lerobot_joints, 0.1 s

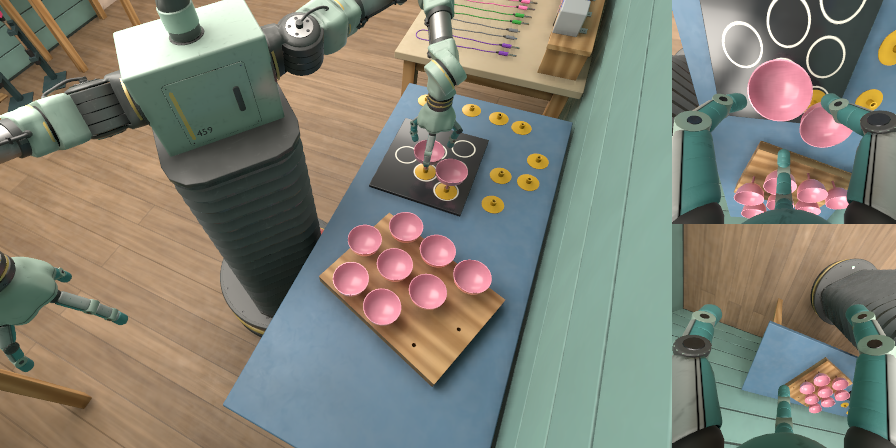R joints 122 58 -102 105 -114 125 58, 436 -329 386, 0 0 -100, -57 82 0, 142, tips 0 -82 147, 71 41 147, -71 41 147. L joints 73 111 -95 133 -124 83 78, 196 491 144, 0 -1 -100, 20 98 -1, 93, tips 0 55 146, 47 -27 147, -47 -28 147. Torso joints 386. Base. Camera 808 15 952, -52 15 -84, 39 92 -8
{"right_j1.pos": 122.1, "right_j2.pos": 57.8, "right_j3.pos": -101.9, "right_j4.pos": 105.0, "right_j5.pos": -113.6, "right_j6.pos": 125.1, "right_j7.pos": 58.5, "right_grip.pos": 100, "right_thumb_x.pos": 0.0, "right_thumb_y.pos": -81.8, "right_thumb_z.pos": 146.7, "right_index_x.pos": 70.7, "right_index_y.pos": 40.8, "right_index_z.pos": 146.7, "right_middle_x.pos": -70.7, "right_middle_y.pos": 40.8, "right_middle_z.pos": 146.7, "left_j1.pos": 72.8, "left_j2.pos": 110.6, "left_j3.pos": -94.8, "left_j4.pos": 132.6, "left_j5.pos": -123.7, "left_j6.pos": 83.2, "left_j7.pos": 77.6, "left_grip.pos": 66, "left_thumb_x.pos": 0.0, "left_thumb_y.pos": 54.5, "left_thumb_z.pos": 146.3, "left_index_x.pos": 47.3, "left_index_y.pos": -27.3, "left_index_z.pos": 146.8, "left_middle_x.pos": -47.4, "left_middle_y.pos": -27.5, "left_middle_z.pos": 146.7, "t1.pos": 386.2, "forward.pos": 0.0, "left.pos": 0.0, "turn_left.pos": 0.0}

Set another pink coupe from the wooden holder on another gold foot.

{"right_j1.pos": 122.1, "right_j2.pos": 57.7, "right_j3.pos": -101.9, "right_j4.pos": 104.8, "right_j5.pos": -113.6, "right_j6.pos": 125.0, "right_j7.pos": 58.4, "right_grip.pos": 100, "right_thumb_x.pos": 0.0, "right_thumb_y.pos": -81.8, "right_thumb_z.pos": 146.7, "right_index_x.pos": 70.7, "right_index_y.pos": 40.8, "right_index_z.pos": 146.8, "right_middle_x.pos": -70.7, "right_middle_y.pos": 40.8, "right_middle_z.pos": 146.8, "left_j1.pos": 72.2, "left_j2.pos": 99.0, "left_j3.pos": -90.3, "left_j4.pos": 131.3, "left_j5.pos": -125.7, "left_j6.pos": 88.6, "left_j7.pos": 79.3, "left_grip.pos": 66, "left_thumb_x.pos": 0.0, "left_thumb_y.pos": 54.7, "left_thumb_z.pos": 146.3, "left_index_x.pos": 47.7, "left_index_y.pos": -27.4, "left_index_z.pos": 146.8, "left_middle_x.pos": -47.8, "left_middle_y.pos": -27.6, "left_middle_z.pos": 146.7, "t1.pos": 386.2, "forward.pos": 0.1, "left.pos": -0.1, "turn_left.pos": 0.0}
